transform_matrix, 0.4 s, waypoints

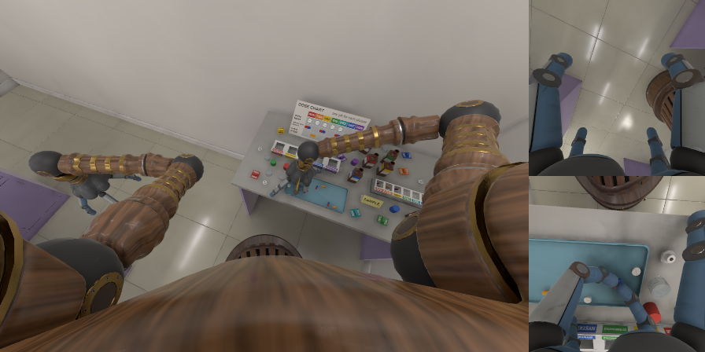R 454 -197 10, -1 0 -100, 92 38 -1, 3, tips 0 -10 163, 140 0 162, -1 12 163, -140 0 163. L 437 651 71, 0 0 -100, 69 -73 0, 195, tips 0 110 179, 110 0 179, 0 -110 179, -110 0 179. Camera 99 -5 840, 44 -3 -90, -8 -100 0
right matrix: -0.385 0.923 -0.006 0.454 0.923 0.385 -0.004 -0.197 -0.002 -0.007 -1.000 0.010; gripper: 0.003; thumb: 0.000 -0.010 0.163; index: 0.140 0.000 0.162; middle: -0.001 0.012 0.163; ring: -0.140 0.000 0.163
left matrix: 0.726 0.687 0.001 0.437 0.687 -0.726 0.004 0.651 0.003 -0.002 -1.000 0.071; gripper: 0.195; thumb: 0.000 0.110 0.179; index: 0.110 0.000 0.179; middle: 0.000 -0.110 0.179; ring: -0.110 0.000 0.179

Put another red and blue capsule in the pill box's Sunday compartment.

right matrix: -0.384 0.923 -0.006 0.454 0.923 0.384 -0.005 -0.197 -0.002 -0.008 -1.000 0.043; gripper: 0.000; thumb: 0.000 -0.009 0.161; index: 0.133 0.000 0.168; middle: 0.000 0.009 0.161; ring: -0.132 0.000 0.168
left matrix: 0.727 0.687 0.001 0.437 0.687 -0.727 0.004 0.651 0.004 -0.002 -1.000 0.071
